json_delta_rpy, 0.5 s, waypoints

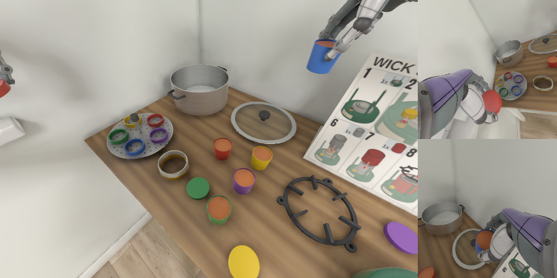R 534 -211 1158, 7 34 -94, 98 -21 0, 46, tips 15 16 124, 23 77 125, 6 77 125, -10 43 55. L 371 340 1151, 0 0 -100, -100 9 0, 52, tips 15 -14 125, 24 -81 125, 6 -81 125, -10 -43 56. Base. Head 3 47. Camera 178 5 1270, 68 3 -73, 5 -100 0

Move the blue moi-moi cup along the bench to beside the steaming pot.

{"right": {"position": {"x": 0.2, "y": -1.1, "z": 0.0}, "rotation": {"roll": 0.1, "pitch": 0.0, "yaw": 0.0}, "grip": 0.32, "thumb": {"thumb_x": 1.3, "thumb_y": 11.4, "thumb_z": -1.4}, "index": {"index_x": 0.4, "index_y": -3.9, "index_z": 0.2}, "middle": {"middle_x": -0.6, "middle_y": -6.2, "middle_z": -1.2}, "ring": {"ring_x": 0.0, "ring_y": 0.0, "ring_z": -0.1}}, "left": {"position": {"x": 0.2, "y": -1.1, "z": 0.2}, "rotation": {"roll": 0.1, "pitch": 0.0, "yaw": 0.0}, "grip": 0.38, "thumb": {"thumb_x": 2.9, "thumb_y": -37.0, "thumb_z": -10.3}, "index": {"index_x": -2.1, "index_y": 18.9, "index_z": -3.6}, "middle": {"middle_x": -0.2, "middle_y": 18.4, "middle_z": -4.9}, "ring": {"ring_x": 0.0, "ring_y": -0.1, "ring_z": 0.0}}, "base": {"forward": 29.9, "left": 42.1, "turn_left": 2.1}}
